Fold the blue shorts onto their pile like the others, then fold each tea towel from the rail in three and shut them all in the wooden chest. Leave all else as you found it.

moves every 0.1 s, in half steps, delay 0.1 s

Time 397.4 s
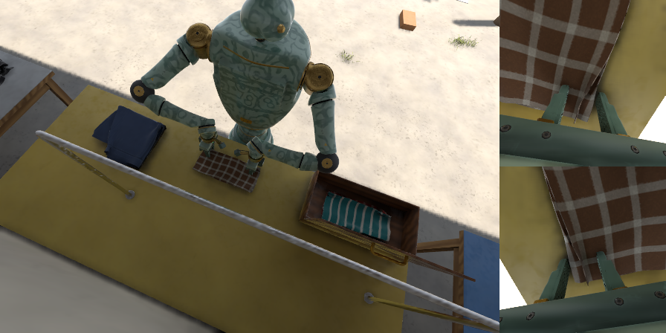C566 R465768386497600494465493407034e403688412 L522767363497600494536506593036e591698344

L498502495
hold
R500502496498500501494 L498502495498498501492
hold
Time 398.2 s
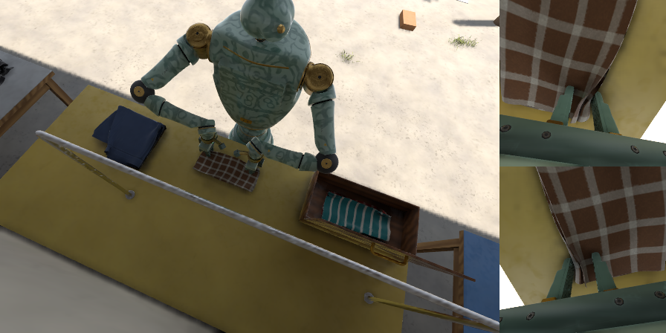C566 R465768385497600493465493407023e403688412 L521767362498600493536507593024e590698344

L499502498
hold
R499502498500500500494 L501502497500500500493
hold
hold
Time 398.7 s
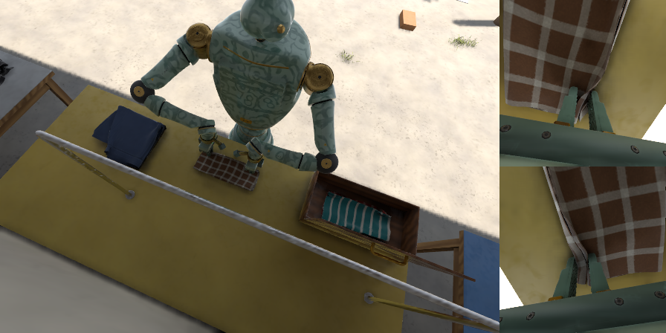C566 R465768384497600493465493407018e403688412 L521767362498600493536507593018e590698344

hold
R500502500500500500493 L500504500500500500493
R499502498 L499504498
L501504497
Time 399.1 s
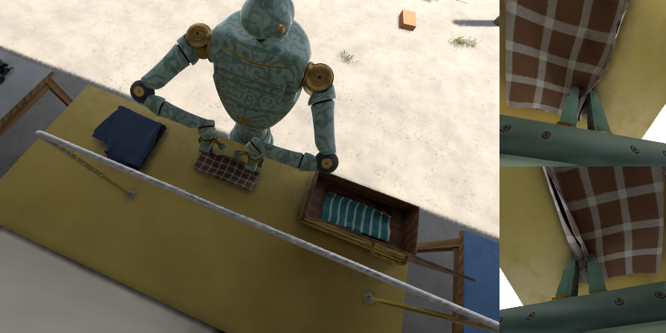C566 R465768384497600493465493407013e403688412 L521766362497600493536507593013e590698344

hold
R498502501502500499494 L501504497500500500494
R497502499
hold
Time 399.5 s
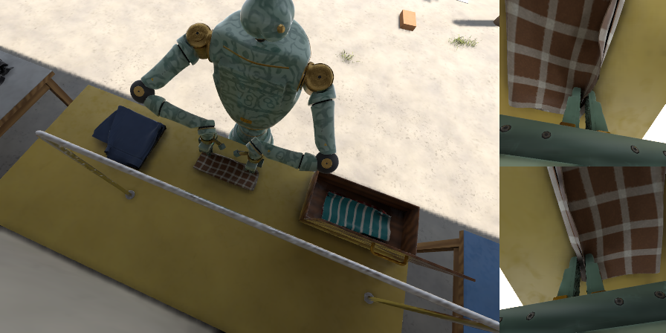C566 R465768384497600494465493407010e403688412 L521766362497600493536507593008e590698344

L501506497
R499504498500500500495
hold
L501506497
